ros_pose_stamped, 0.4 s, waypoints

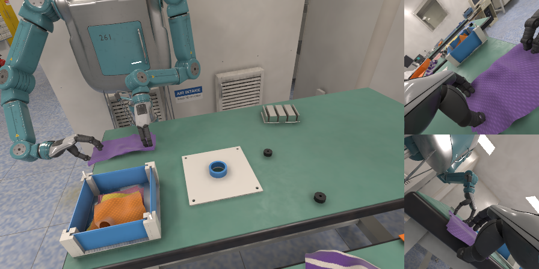R 391 -146 1, 4 74 -67, 5 67 74, 55, tips 15 12 124, 21 81 125, 4 81 125. L 381 49 16, -1 0 -100, -99 -10 1, 50, tips 15 -14 124, 21 -79 125, 4 -79 125. Base. Camera 1102 175 503, -81 10 -57, 18 98 -8
right_pose: {position: {x: 0.3915, y: -0.1458, z: 0.0014}, orientation: {x: 0.030, y: 0.915, z: 0.403, w: 0.010}}
right_gripper: {position: 0.0546}
right_thumb: {thumb_x: 0.0149, thumb_y: 0.0117, thumb_z: 0.1245}
right_index: {index_x: 0.0213, index_y: 0.0811, index_z: 0.1255}
right_middle: {middle_x: 0.0035, middle_y: 0.0814, middle_z: 0.1250}
left_pose: {position: {x: 0.3810, y: 0.0486, z: 0.0158}, orientation: {x: 0.743, y: -0.670, z: -0.001, w: 0.004}}
left_gripper: {position: 0.0497}
left_thumb: {thumb_x: 0.0150, thumb_y: -0.0145, thumb_z: 0.1241}
left_index: {index_x: 0.0210, index_y: -0.0791, index_z: 0.1252}
left_middle: {middle_x: 0.0039, middle_y: -0.0793, middle_z: 0.1252}
base: {forward: 0.0000, left: 0.0000, turn_left: 0.000}

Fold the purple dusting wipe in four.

right_pose: {position: {x: 0.3922, y: -0.1343, z: 0.0095}, orientation: {x: 0.021, y: 0.907, z: 0.421, w: 0.009}}
right_gripper: {position: 0.0545}
right_thumb: {thumb_x: 0.0151, thumb_y: 0.0115, thumb_z: 0.1244}
right_index: {index_x: 0.0212, index_y: 0.0818, index_z: 0.1250}
right_middle: {middle_x: 0.0035, middle_y: 0.0801, middle_z: 0.1250}
left_pose: {position: {x: 0.3807, y: 0.0483, z: 0.0136}, orientation: {x: 0.742, y: -0.670, z: -0.002, w: 0.005}}
left_gripper: {position: 0.0496}
left_thumb: {thumb_x: 0.0151, thumb_y: -0.0146, thumb_z: 0.1241}
left_middle: {middle_x: 0.0043, middle_y: -0.0802, middle_z: 0.1259}
base: {forward: 0.0000, left: 0.0001, turn_left: 0.000}
